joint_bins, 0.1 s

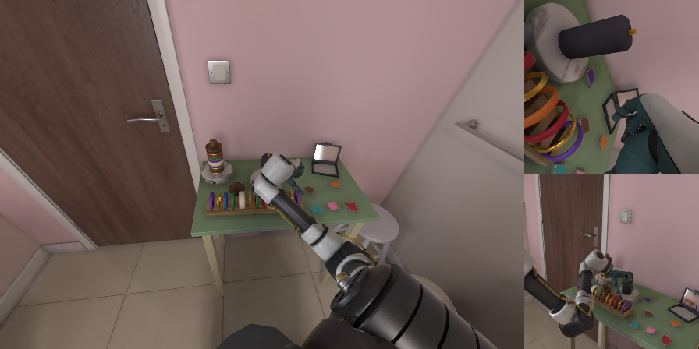R joints 12 37 105 -13 -98 20, 399 -547 134, -35 -51 -79, 80 -60 2, 56, tips 15 -1 125, 15 95 125, 6 44 74, -10 40 66, -21 39 60. Torso joints 302. Head -41 38. Camera 90 -62 650, 55 -52 -66, -66 -75 4

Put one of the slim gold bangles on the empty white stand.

131 124 127 125 126 124 149 128 128 128 128 128 128 128 128 128 128 128 128 128 128 128 128 128 128
